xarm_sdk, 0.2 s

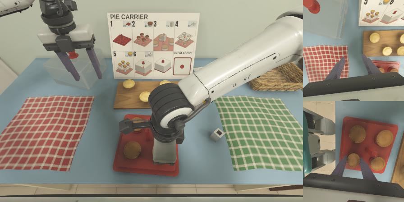R 273 -32 861, 0 0 -100, 100 -7 0, 50. L 512 234 979, 1 0 -100, 14 -99 1, 70. Base. Head 0 52. Camera 145 0 1297, 62 0 -79, 0 -100 0
right.set_servo_cartesian([273.1, -31.8, 860.6, -179.9, 0.2, 85.9])
right.set_gripper_position(332)
left.set_servo_cartesian([512.0, 234.2, 979.3, 179.7, -0.3, 7.9])
left.set_gripper_position(463)
base.move(0.0, 0.0, 0.0)
head.move(-0.1, 52.0)

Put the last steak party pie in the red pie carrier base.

right.set_servo_cartesian([273.3, -31.5, 856.5, -179.9, 0.1, 85.9])
right.set_gripper_position(327)
left.set_servo_cartesian([512.2, 234.2, 979.1, 179.7, -0.3, 7.9])
head.move(-0.2, 52.0)
